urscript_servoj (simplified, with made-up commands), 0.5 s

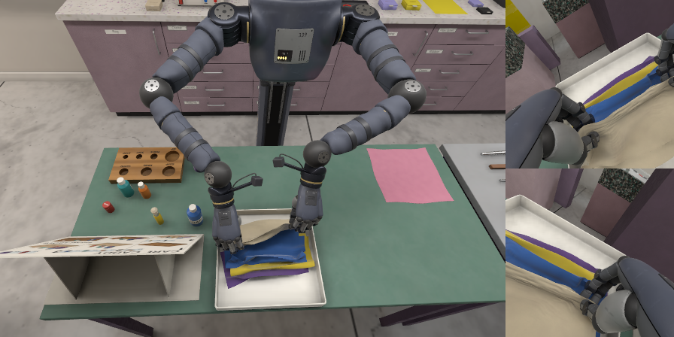R joints 72 42 -89 81 51 -42 59, 673 -200 51, 5 19 -98, 100 -1 5, 0, tips 17 47 121, 22 61 125, 5 60 124, -12 51 119, -28 57 109. L joints 83 13 -100 78 50 -57 83, 637 -39 91, -1 -19 -98, -100 1 0, 0, tips 17 -47 121, 21 -60 126, 4 -56 124, -12 -51 121, -28 -55 109. Torso joints 742. Base. Camera 978 -198 826, -59 6 -80, 6 100 3
right: servoj([1.2490, 0.7283, -1.5562, 1.4083, 0.8860, -0.7337, 1.0356])
right: rq_move(255)
right: set_thumb([0.017, 0.047, 0.121])
right: set_index([0.022, 0.061, 0.125])
right: set_middle([0.005, 0.060, 0.124])
right: set_ring([-0.012, 0.051, 0.119])
right: set_little([-0.028, 0.057, 0.109])
left: servoj([1.4492, 0.2317, -1.7424, 1.3660, 0.8788, -0.9912, 1.4545])
left: rq_move(255)
left: set_thumb([0.017, -0.047, 0.121])
left: set_index([0.021, -0.060, 0.126])
left: set_middle([0.004, -0.056, 0.124])
left: set_ring([-0.012, -0.051, 0.121])
left: set_little([-0.028, -0.055, 0.109])
set_torso([0.742])
set_base([0.000, 0.000, 0.0000])

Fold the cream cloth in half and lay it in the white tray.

right: servoj([1.2534, 0.7369, -1.5536, 1.4267, 0.8839, -0.7460, 1.0414])
right: set_thumb([0.020, 0.073, 0.106])
right: set_index([0.020, 0.040, 0.117])
right: set_middle([0.005, 0.052, 0.121])
left: servoj([1.4787, 0.2466, -1.7581, 1.4361, 0.8641, -1.0151, 1.5106])
left: set_thumb([0.017, -0.060, 0.115])
left: set_index([0.020, -0.046, 0.121])
left: set_middle([0.004, -0.054, 0.123])
left: set_ring([-0.012, -0.050, 0.121])
set_torso([0.741])
set_base([0.000, 0.000, 0.0001])
